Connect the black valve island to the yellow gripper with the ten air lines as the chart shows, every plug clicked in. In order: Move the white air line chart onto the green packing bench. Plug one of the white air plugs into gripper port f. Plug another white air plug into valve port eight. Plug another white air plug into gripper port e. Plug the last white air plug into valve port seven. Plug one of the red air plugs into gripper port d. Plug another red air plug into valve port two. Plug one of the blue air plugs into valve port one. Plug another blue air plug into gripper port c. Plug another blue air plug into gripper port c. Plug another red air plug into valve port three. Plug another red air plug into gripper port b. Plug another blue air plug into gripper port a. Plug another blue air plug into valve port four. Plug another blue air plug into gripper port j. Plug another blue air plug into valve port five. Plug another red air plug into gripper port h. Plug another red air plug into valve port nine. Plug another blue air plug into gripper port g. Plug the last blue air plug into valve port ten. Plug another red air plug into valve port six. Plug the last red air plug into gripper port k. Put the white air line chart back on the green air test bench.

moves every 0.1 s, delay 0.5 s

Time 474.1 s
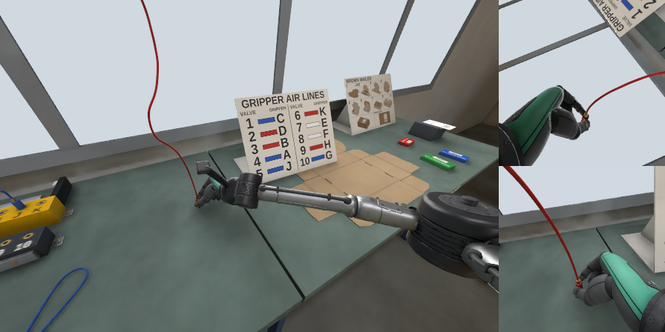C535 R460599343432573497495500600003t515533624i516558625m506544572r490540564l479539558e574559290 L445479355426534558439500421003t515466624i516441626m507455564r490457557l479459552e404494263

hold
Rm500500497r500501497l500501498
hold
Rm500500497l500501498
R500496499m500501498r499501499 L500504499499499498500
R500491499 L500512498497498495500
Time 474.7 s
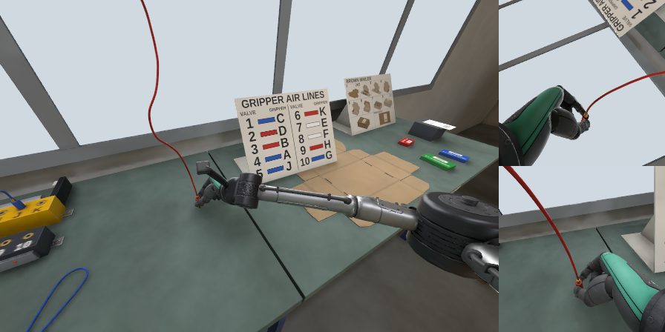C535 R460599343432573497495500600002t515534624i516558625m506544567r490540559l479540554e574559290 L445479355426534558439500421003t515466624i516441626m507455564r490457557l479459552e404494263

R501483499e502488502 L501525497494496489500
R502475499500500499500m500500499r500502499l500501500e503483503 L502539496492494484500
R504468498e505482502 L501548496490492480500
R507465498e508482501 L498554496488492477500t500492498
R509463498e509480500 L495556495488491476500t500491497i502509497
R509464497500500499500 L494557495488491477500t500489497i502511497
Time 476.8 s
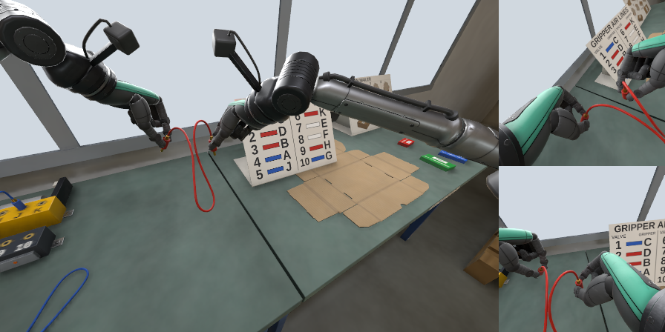C535 R480548338437578497496500600003t515534624i516558625m506545563r490543556l478542551e590533286 L452547339532595498492501400003t514466624i516441626m507455563r490457556l478458551e379527254

R503500499 L501500499t502492498l500501501
Lm500500501
Lr500501500
L500500500
hold
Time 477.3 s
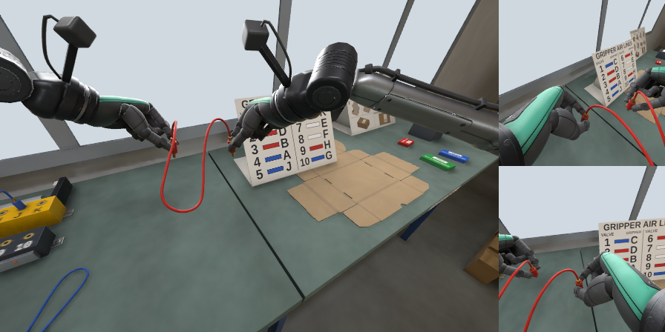C535 R489547335439579497496500600003t515534624i516558625m506545563r490543556l478542551e597532282 L456547335560580502503500400003t514466624i516441626m507455563r490457557l478458551e374532247

hold
B499505505
B497514514
B494523523
L494499498500500499500 B492531532
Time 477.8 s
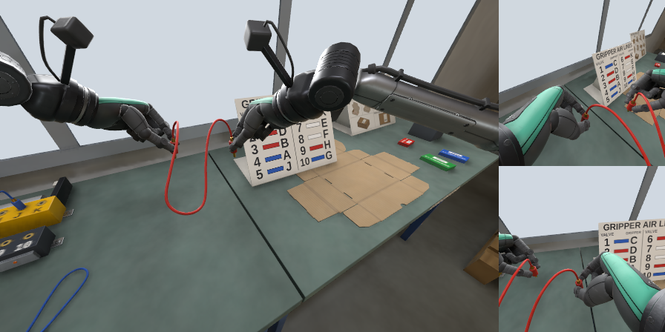C535 R489547335439579497495500600003t515534624i516558625m506545563r490543556l478542551e597532281 L456547334561579502504500400003t515466624i515440626m507455564r490458557l478459552e374532246

L496499498 B490538540
B488544546
B486548550
B485551552
B485552554
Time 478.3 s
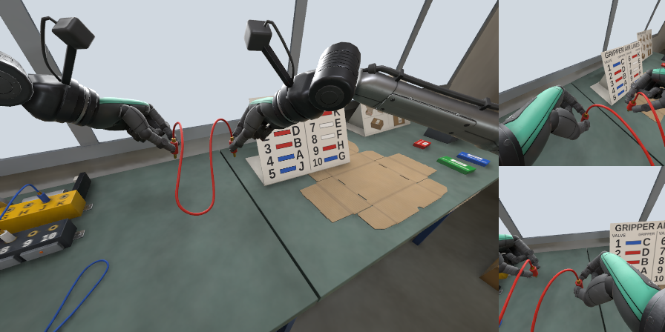C535 R489547335439579497495500600003t515534624i516558625m506545563r490543556l478542551e597532281 L456547334561579502504499400003t515466624i515440626m507455564r490458557l478459552e374532246

B486552554
B486549551
B487545546
B489540541
B492533534
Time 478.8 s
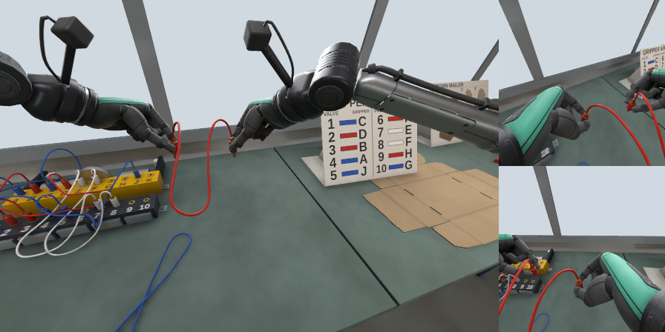C535 R489547335439579497495500600003t515534624i516558625m506545563r490543556l478542551e597532281 L456547334562579502504499400003t515466624i515440626m507455564r490458557l478459552e374532246

B494525526
B496516516
B498507507
hold
Rt503515495
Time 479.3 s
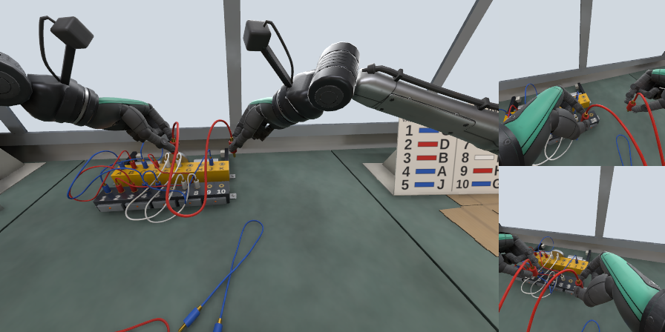C535 R489547335439580497495500600003t515534624i516558625m506545563r490543556l478542551e598532282 L456547334562579502504500400003t515466624i515440626m507455564r490458557l478459552e375532246

hold
hold
hold
hold
hold
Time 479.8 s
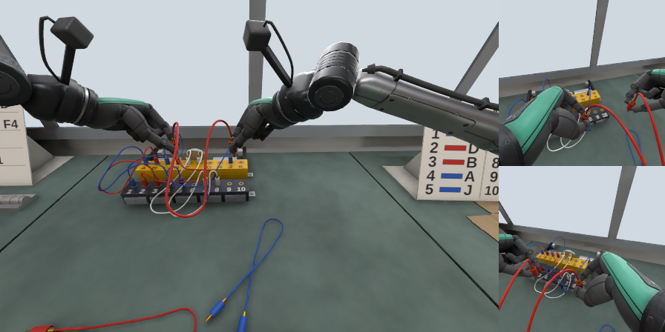C535 R489547335439579497495500600003t515534624i516558625m506545563r490543556l478542551e597532281 L456547334562579502504499400003t515466624i515440626m507455564r490458557l478459552e374532246

hold
hold
hold
hold
hold
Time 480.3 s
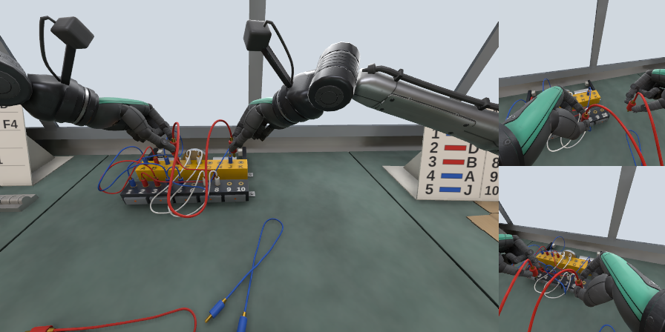C535 R489547335439579497495500600003t515534624i516558625m506545563r490543556l478542551e597532281 L456547334562579502504499400003t515466624i515440626m507455564r490458557l478459552e374532246

hold
R502500508 L502500508500496499500
R505500518500500501500 L505500518501490499500
R509500533500500503500 L509500532502483499500
R512500546500500504500 L513500544502478498500i502510497
R514501554499500504500 L516500553502476497500
R515501558500500503500e484503511 L517501557503477498500t502490497i502511496r500499500e533491544
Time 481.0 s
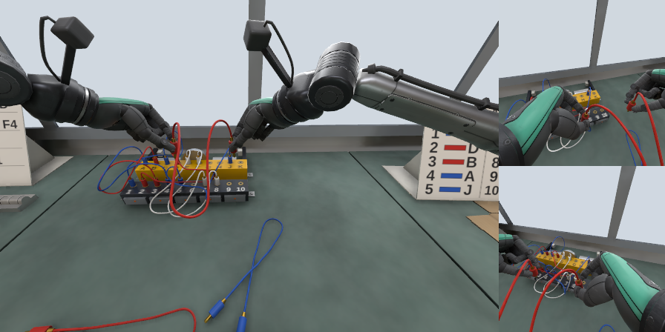C535 R489547335439579497495500600003t515534624i516558625m506545563r490543556l478542551e597532281 L456547335562579502504499400003t515466624i515440626m507455564r490458557l478459552e375532247

R516500559500501503500e479501513 L517504557503480498500t502488496i502512495m500500499r500499499l501499500e536493542
R516500558501501503500e474503514 L515509554503484499500t502486495i502514495e536498539
R514508554e471506515 L512523545502487499500t502485495i502515495l500499499e532506530
R512518549501501502500e470508514 L510537534502489499500t502483494i502516494e526512522
R509529538500501502500 L506550523502491500500i502517494e519518516
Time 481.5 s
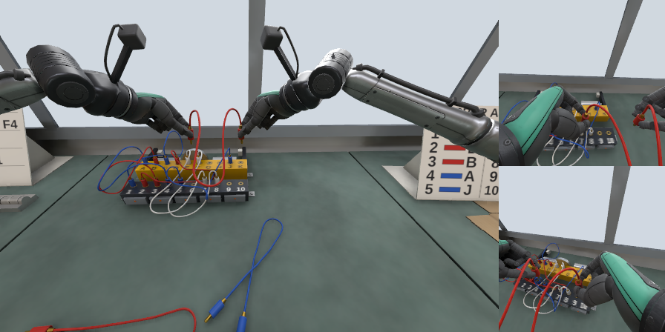C535 R493547354435576496494501600003t515534624i516558625m506545563r490543556l478542551e594535284 L461548354560577522534501406003t515466624i516441626m507455564r490458557l478459552e382530260

R507537526 L504554514502493500500e513522511
R504540515501501501500 L503552507501495500500t503484495e509523507
R502535507 L502545504501497500500t502486496i502514495e506520504
R500525502 L501532502t502491497i502509497
R500516500 L499521500t501492498i501508498
